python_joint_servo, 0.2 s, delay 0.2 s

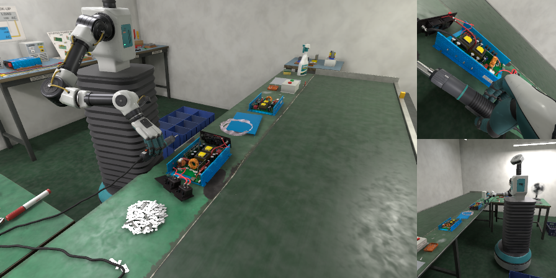R joints -10 49 108 29 -57 31, 424 -449 52, 0 0 -100, 98 -21 0, 33, tips 16 19 124, 21 66 126, 5 66 126, -12 67 121, -27 63 110. Torso joints 330. Base. Camera 864 -1184 556, -25 84 -48, 96 28 0
arm.servo_j([-0.170, 0.854, 1.889, 0.505, -0.996, 0.542])
arm.gripper.move(0.033)
arm.move_thumb(0.016, 0.019, 0.124)
arm.move_index(0.021, 0.066, 0.126)
arm.move_middle(0.005, 0.066, 0.126)
arm.move_ring(-0.012, 0.067, 0.121)
arm.move_little(-0.027, 0.063, 0.110)
torso.move(0.330)
base.move(0.000, 0.000, 0.000)

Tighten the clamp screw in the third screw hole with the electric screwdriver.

arm.servo_j([-0.062, 0.633, 1.938, 0.369, -1.171, 0.446])
arm.gripper.move(0.018)
arm.move_thumb(0.016, 0.050, 0.115)
arm.move_index(0.020, 0.049, 0.120)
arm.move_middle(0.005, 0.059, 0.123)
arm.move_ring(-0.012, 0.063, 0.120)
arm.move_little(-0.026, 0.062, 0.109)
